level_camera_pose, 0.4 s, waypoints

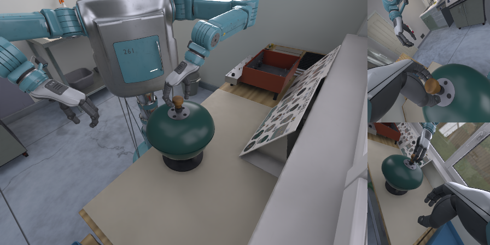R -308 350 396, 0 100 1, 99 0 -17, 39, tips 15 20 125, 24 73 125, 6 74 125. L -38 386 532, 1 100 0, 85 -1 53, 47, tips 15 -16 125, 24 -78 126, 6 -78 125. Base. Camera 1492, -4 68 73, 100 5 0
R423587349500600501599500483039t500500500i500500500m500500500 L491597383501600500585499553047t500500500i500500500m500500500 B500500500

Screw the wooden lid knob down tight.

R423588349500600500599500483039t500501500 L490597384501600500531499595048t500501500i500499500
